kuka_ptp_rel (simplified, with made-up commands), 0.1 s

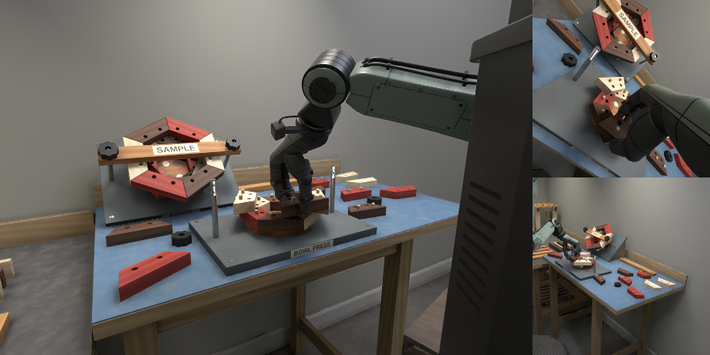R joints -79 -19 123 -31 -81 36, 240 292 100, 12 -15 -98, 79 61 0, 38, tips 19 27 148, 31 84 150, 8 84 149, -13 52 68. Torso joints 765. Base. Camera -355 251 281, 96 17 -22, 17 -99 -1

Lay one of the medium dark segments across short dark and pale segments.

PTP_REL {A1 0.00, A2 -0.12, A3 -0.24, A4 -0.03, A5 0.31, A6 0.19}
GRIP(23.6)
